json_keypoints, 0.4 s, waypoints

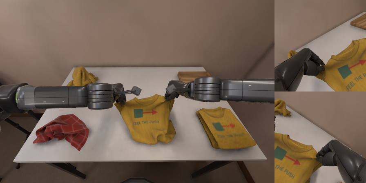R 477 -148 922, 9 18 -98, 99 10 11, 0, tips 15 42 125, 22 53 126, 2 50 125, -13 47 121, -28 49 110. L 460 66 922, 12 -16 -98, -99 -7 -11, 0, tips 16 -39 125, 22 -53 126, 4 -49 125, -12 -47 122, -28 -49 109. Base. Head 0 42. Camera 111 -1 1348, 69 0 -72, 0 -100 0
{"right": {"points": [466.0, -170.2, 1040.0, 466.8, -149.5, 921.4, 486.6, -147.4, 923.5], "thumb": [14.7, 42.4, 124.9], "index": [22.2, 53.0, 126.5], "middle": [1.5, 50.2, 124.9], "ring": [-12.6, 46.9, 121.4], "little": [-27.7, 49.1, 109.6]}, "left": {"points": [446.1, 85.1, 1039.4, 450.3, 65.0, 920.8, 470.2, 66.5, 922.9], "thumb": [16.4, -38.9, 125.3], "index": [22.3, -52.6, 126.4], "middle": [3.9, -49.5, 124.8], "ring": [-12.4, -46.9, 121.9], "little": [-28.0, -48.8, 109.4]}, "base": [0.0, 0.0, 0.000], "head": [0.000, 0.732]}

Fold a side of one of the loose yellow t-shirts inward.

{"right": {"points": [468.8, -170.3, 1108.1, 480.6, -148.7, 990.3, 500.2, -147.4, 994.2], "thumb": [21.6, 84.2, 99.2], "index": [18.2, 25.9, 113.0], "middle": [4.8, 39.4, 118.9], "ring": [-12.6, 47.3, 121.7], "little": [-27.7, 49.9, 109.5]}, "left": {"points": [456.1, 86.4, 1107.7, 469.7, 66.0, 989.8, 489.3, 66.8, 993.7], "thumb": [20.7, -82.5, 99.8], "index": [17.8, -26.0, 112.9], "middle": [4.7, -38.9, 118.4], "ring": [-12.4, -46.7, 121.9], "little": [-27.9, -48.8, 109.4]}, "base": [0.1, 0.2, 0.001], "head": [-0.003, 0.731]}
